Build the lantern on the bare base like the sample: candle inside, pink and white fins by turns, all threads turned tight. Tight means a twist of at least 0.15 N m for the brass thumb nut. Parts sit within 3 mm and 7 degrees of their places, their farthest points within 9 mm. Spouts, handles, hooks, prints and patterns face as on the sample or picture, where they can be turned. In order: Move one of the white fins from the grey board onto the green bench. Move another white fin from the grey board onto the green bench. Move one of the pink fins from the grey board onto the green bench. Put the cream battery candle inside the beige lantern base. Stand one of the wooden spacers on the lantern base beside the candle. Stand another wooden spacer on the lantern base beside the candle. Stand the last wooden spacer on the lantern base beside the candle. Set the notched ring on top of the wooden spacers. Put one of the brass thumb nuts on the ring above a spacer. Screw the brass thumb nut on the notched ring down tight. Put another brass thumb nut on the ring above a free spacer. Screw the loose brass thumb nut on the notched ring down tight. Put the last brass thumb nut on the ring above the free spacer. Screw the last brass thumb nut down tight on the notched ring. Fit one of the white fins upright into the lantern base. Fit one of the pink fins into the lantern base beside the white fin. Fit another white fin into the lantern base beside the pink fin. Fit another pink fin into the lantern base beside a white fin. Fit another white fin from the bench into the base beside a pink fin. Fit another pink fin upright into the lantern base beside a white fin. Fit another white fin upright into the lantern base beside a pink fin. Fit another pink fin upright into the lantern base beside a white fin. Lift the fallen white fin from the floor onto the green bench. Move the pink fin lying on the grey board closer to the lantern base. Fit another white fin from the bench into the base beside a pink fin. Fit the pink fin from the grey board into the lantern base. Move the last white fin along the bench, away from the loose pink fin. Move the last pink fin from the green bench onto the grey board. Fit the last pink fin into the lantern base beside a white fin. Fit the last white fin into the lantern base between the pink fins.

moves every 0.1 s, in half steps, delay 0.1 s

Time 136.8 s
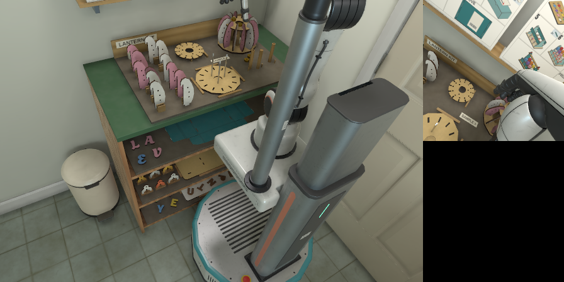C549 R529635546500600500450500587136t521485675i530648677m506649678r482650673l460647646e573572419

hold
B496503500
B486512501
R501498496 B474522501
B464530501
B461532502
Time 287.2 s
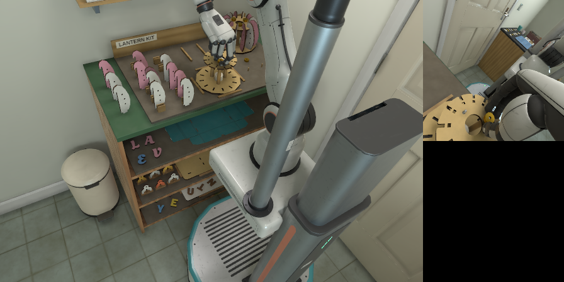C549 R518675518500600500570500429019t520546677i534587679m509585678r486558585l469558577e539576453

Rt501496499i500503500m500504500r500499503l500499502
Rt501496499r500498504l500498504
Rt501498499i500500499r500498504l500498505
Rr500500503l501498504
R502498499502486501500t500501500r500500503l500500502
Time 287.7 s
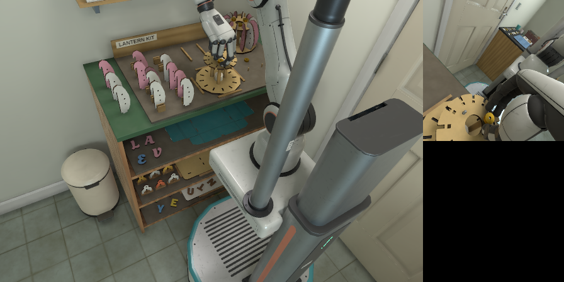C549 R518675518500600500570500429026t521542676i534590678m509589678r486556590l469556581e539576453

R502496499502470501500l500500502
R501496496500450500500r499500502l500500502
R501496496500432500500r499501502
R503498497502414501500
R502498499502402501500r500501501
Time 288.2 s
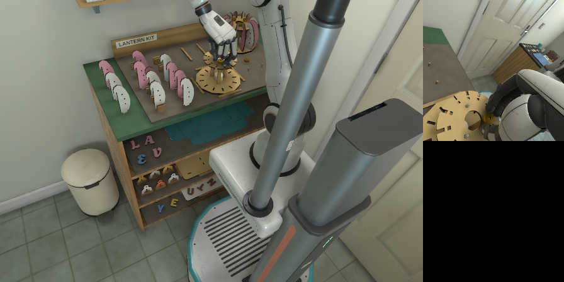C549 R518675518499600500594501465025t521543677i534589678m509590678r486556593l469555584e540570443

R502496499502396499500
R501496498502394499500
R503496497502392501500
R503498497502394501500
R503496497502398501500
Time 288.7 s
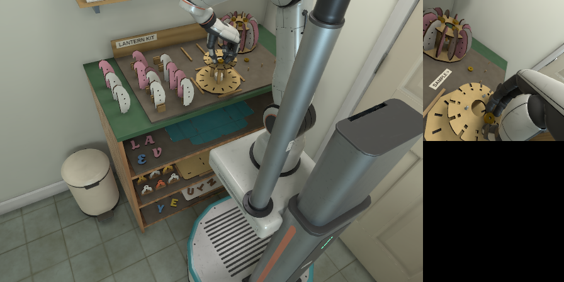C549 R519675517500600499581501559025t521543677i534589678m509590678r486557594l469555585e554560421

R502498499502402501500
R504498499503412503500
R502498499503428503500t500501500m500499500
R502498499503446503500t500505500i500497500m500495500
R502500501501464502500
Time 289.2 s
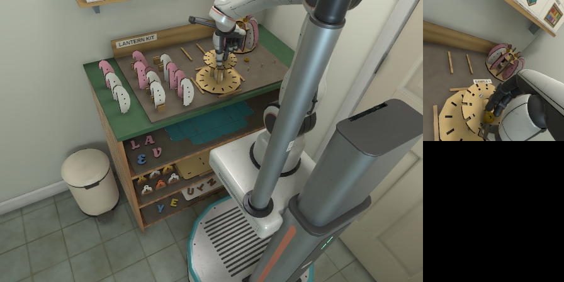C549 R519675517500600499513501599025t521543677i534589678m509589678r486557594l469555585e565558406

R502500501502490501500t500504500i500496500m500495500
R502500501502512501500t500504500i500496500m500501500
R501500498499536502500t500501500i500501501m500499500
R500500500499558502500t501505499i499499500m500497499r500500499l501500499
R500500500500578500500t501509497i499497498m500494498r500500496l501501496
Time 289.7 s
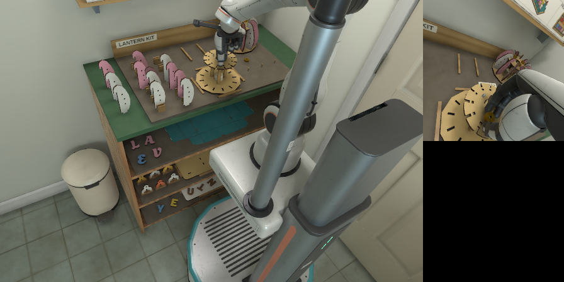C549 R519675517499600500521501598018t521547677i534587678m509586678r486557594l469555585e563558409

R499500502501590498500t502511497i499495498
R499500502499598498500r500500496l501501496
R499498502499604498500t502511497i499494499m500496499r500500496l501501496
R500500500496608499500r500500496
R500500500496610499500r500501496l500501497
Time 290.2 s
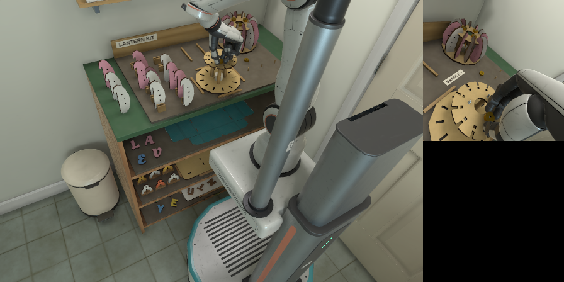C549 R519675517499600501589500545014t521549676i534586678m509583677r486557587l470557579e548563428

R501500502496612499500r500501496l500501497
R502500501498612499500
R502500501498608501500t501507498i499497499m500498499
R502500501498596501500t500501500i500499500m500499500r500500502l500499501
R504500501498574501500t500499500i500501500m500501500l500499502
